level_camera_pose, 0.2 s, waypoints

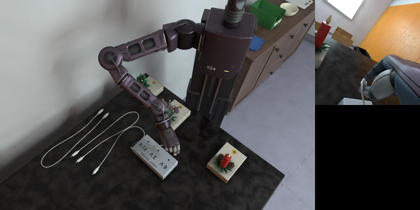R 77 944 426, 21 94 -26, 33 -31 -89, 1, tips 12 30 104, 14 49 106, 5 38 53, -9 36 47, -18 35 43. Base. Camera 2071, 0 82 57, 100 0 0
R519736356521594474533469411001t500500500i500500500m500500500r500500500l500500500 B500500500

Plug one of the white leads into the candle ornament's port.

R532735361531593478522471407000t502511496i501490496m500500501
